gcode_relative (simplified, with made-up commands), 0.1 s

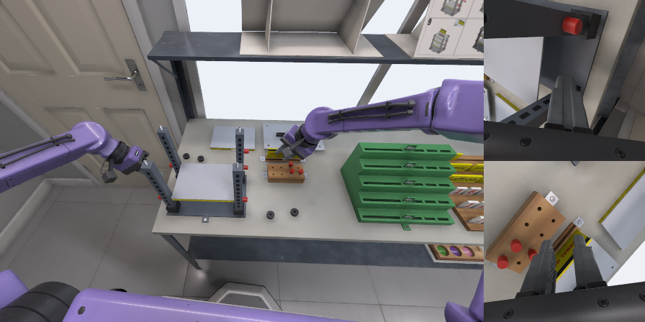R 575 -92 140, 27 33 -91, 45 79 42, 24. L 454 323 117, 3 -57 -82, -5 82 -57, 0. Base. Head 6 52. Camera 125 8 649, 62 6 -78, 10 -99 0

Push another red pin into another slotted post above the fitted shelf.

T1 G91 G1 X2.3 Y-6.0 Z-2.6 A-3.9 B-0.4 C0.0 S24.5
